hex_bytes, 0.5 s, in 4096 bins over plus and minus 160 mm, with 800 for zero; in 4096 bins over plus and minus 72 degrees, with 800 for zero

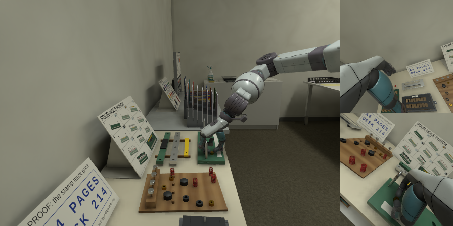R 173 452 918, -1 100 0, -100 0 -6, 3, tips 24 40 133, 27 72 135, 9 55 85. L 111 -110 402, 0 100 0, 98 0 20, 119, tips 22 14 152, 30 -130 154, 6 -130 154. Camera 479, -1 26 96, 100 4 0

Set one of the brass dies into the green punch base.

7C192C739800800800FEF80682A7EB80A7D97EE80180F7CD801800800800800800000800800800800800800800800800
